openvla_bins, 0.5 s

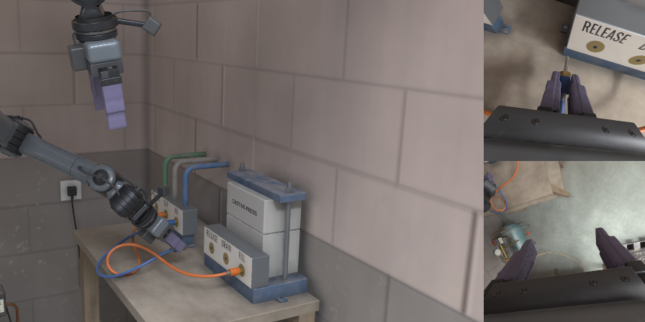R -217 -82 963, 6 90 43, 40 37 -84, 94. L -175 229 1602, 56 61 56, 59 19 -79, 17. Base. Camera 648, 3 -98 -21

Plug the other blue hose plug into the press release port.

128 128 128 128 128 128 255 146 133 109 127 148 133 0 128 128 128
